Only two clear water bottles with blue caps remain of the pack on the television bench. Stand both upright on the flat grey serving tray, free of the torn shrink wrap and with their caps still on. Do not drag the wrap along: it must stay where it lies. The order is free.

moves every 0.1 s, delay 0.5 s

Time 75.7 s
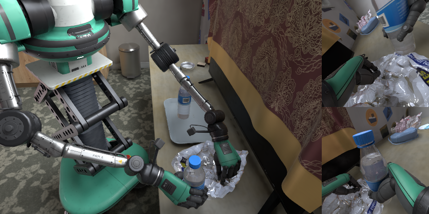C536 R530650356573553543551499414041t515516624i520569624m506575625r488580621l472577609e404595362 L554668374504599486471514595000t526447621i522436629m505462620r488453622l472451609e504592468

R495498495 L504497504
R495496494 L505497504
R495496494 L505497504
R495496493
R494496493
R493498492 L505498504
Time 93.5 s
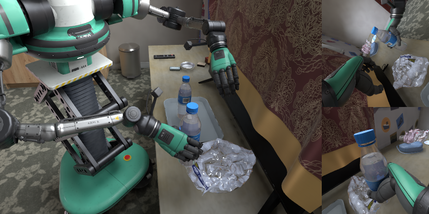C536 R527625384562565544563493423042t517516624i521570624m504576626r487579621l471574609e403586351 L554595418534592479521514597056t515488624i521418625m504417625r487418622l473415610e514562528

R510498544500491500500e522502515 L502481542500497501500
R512500550499490500500e525501518 L502480547500497500500
R513503553499490500500e527501523 L501479551500497500500
R512509553500492500500e525503528 L500479551
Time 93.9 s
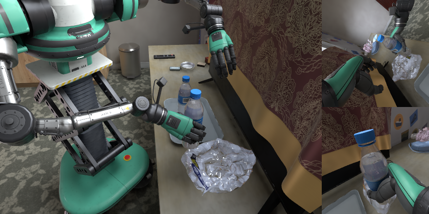C536 R531625402557565551571492430042t518516624i521570624m504576626r487579621l471574609e411587356 L553586432535592480519514597056t515488624i521418625m504417625r487418622l473415610e509529540

R510518549500493501500e521507533 L500481545501498501500
R509525546500494501500e518509538 L500484538
R509529539500496500500e513510538 L500488528501499500500e480504509
R507530532500497500500e510509536 L500492518500499500500e487508508
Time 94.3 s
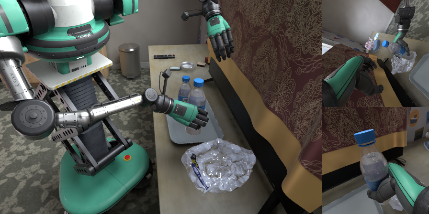C536 R536626422550565558580492440042t518516624i521570624m504576626r487579621l471574609e421588364 L554578451536592481515515598056t515488624i521418625m504417625r487418622l473415610e494514547

R503530521500498500500e505508530 L500496510e494506504
R501528509e500507524
R499524501e498506517 L499499500
R498518499r500495500l502497500e498505512
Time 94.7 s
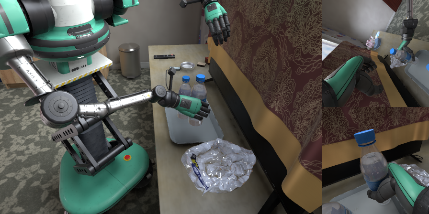C536 R541636442544565562585493448042t518516624i521570624m504576626r487579621l471574609e429591379 L555571467536592482513515598056t515488624i521418625m504417625r487418622l473415610e481512552

R498513499e499503509
R499509500e500502507
R499506500e500502504
hold
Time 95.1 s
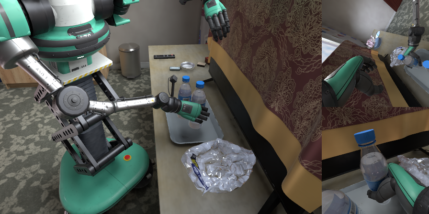C536 R543648448543565563586493449042t518516624i521570624m504576626r487579621l471574609e430594390 L555570470536592482512515598056t515488624i521418625m504417625r487418622l473415610e480514554

hold
R499498499499500500500
hold
R500499500
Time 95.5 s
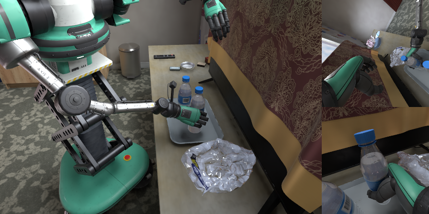C536 R542653448543565563586493449042t518516624i521570624m504576626r487579621l472574609e430596393 L555570470535592482512514598056t515488624i521418625m504417625r487418622l473415610e480514554

R500501500
R500502500
hold
hold
